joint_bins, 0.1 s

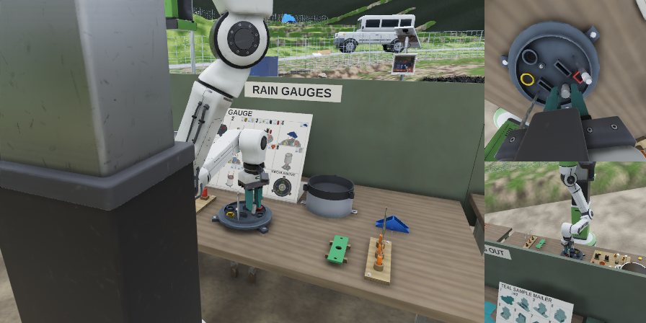R joints -123 27 121 120 -24 -104 -59, 593 53 51, 0 0 -100, 78 -62 0, 24. Torso joints 542. Base. Camera -340 -272 548, 88 35 -33, 36 -93 0

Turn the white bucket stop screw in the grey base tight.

124 126 129 128 130 127 91 64 128 128 128 128
